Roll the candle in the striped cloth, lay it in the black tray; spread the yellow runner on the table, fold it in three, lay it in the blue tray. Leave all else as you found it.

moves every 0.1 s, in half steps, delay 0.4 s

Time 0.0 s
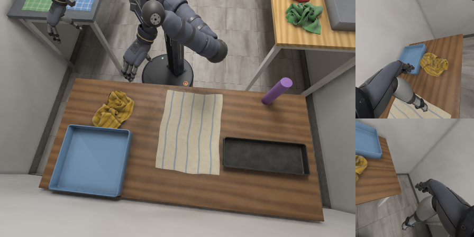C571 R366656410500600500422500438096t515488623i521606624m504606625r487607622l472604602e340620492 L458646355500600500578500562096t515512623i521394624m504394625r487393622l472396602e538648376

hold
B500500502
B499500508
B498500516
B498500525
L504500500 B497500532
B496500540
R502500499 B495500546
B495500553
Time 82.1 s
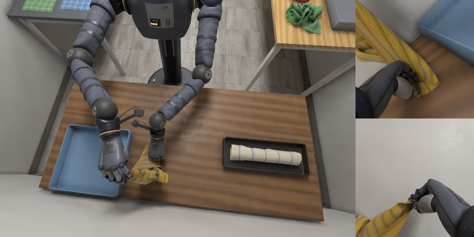C571 R459641249517575436519434427000t514540625i525550626m504550626r488547622l472549610e399640360 L468717278500600498517502599015t515469625i521439626m504439625r488441622l473438609e525674364

L502510499t500494500i500506500m500505500r500506500l500506500e501496497
L503508501i500506499m500506499r500506500l500506500
L505502504t500497499i500507498m500507499
L505492508503500501500t500490497i499504498m500504498
L508472512t501483494i499507497m500503497
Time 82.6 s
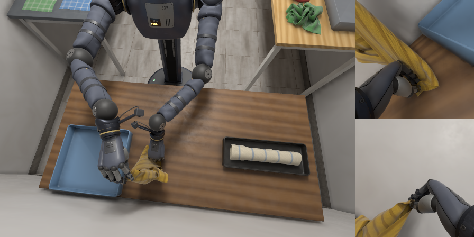C571 R459641249517575436519434427000t514540625i525550626m504550626r488547622l472549610e399640360 L468716276500600498517502599006t515465626i521446626m504443626r488449622l473447610e525671362

L509456513t502475491i498511496m500504497
L508460512t502474490i498514495m500506497
L504474507
L502488503
hold
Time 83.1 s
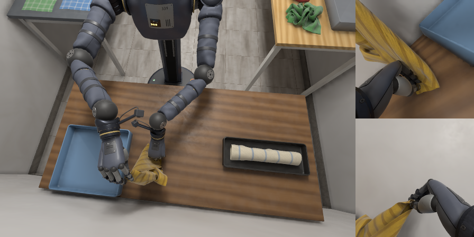C571 R459641249517575436519434427000t514540625i525550626m504550626r488547622l472549610e399640360 L469711278500600499517501599000t515462625i521448626m504447625r488453622l473451610e529671362

hold
hold
hold
hold
hold
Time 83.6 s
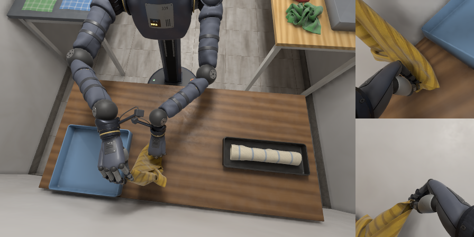C571 R459641249517575436519434427000t514540625i525550626m504550626r488547622l472549610e399640360 L470708279500600499516501599000t514462625i518448626m503447625r488453622l473451610e530671362

hold
hold
hold
hold
hold
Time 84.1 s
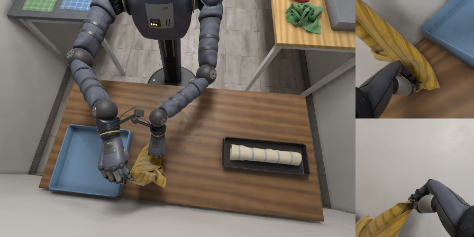C571 R459641249517575436519434427000t514540625i525550626m504550626r488547622l472549610e399640360 L470708279500600499516501599000t514462625i518448626m503447625r488453622l473451610e530671362

hold
hold
hold
hold
R498508504 L512492504497502499500
R494518509503500501500 L527482509494504502500
